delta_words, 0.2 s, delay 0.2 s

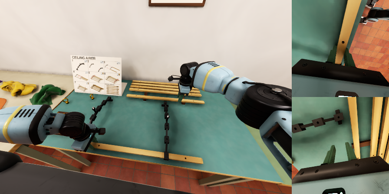R 224 454 460, -1 100 0, 14 0 99, 32. L -275 539 193, 1 100 -1, -13 -1 -99, 23. Base. Head 8 44. Camera 563, 0 69 72, 100 0 0

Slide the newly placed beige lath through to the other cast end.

R right 0 L left 25 away 3 tipaway 0 close 23 B500500500 E501500
